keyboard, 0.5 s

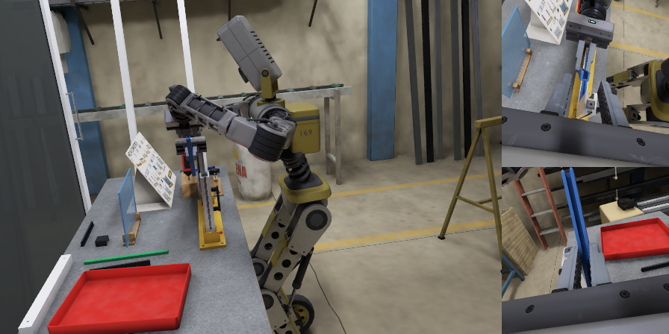R -241 398 1409, 12 18 -98, -99 -1 -12, 13. L -230 293 1322, -9 64 76, 99 0 12, 36. Base. Camera 1436, -2 31 95, 100 8 0

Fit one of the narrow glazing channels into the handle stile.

R> x12 L> a2 f16 w20
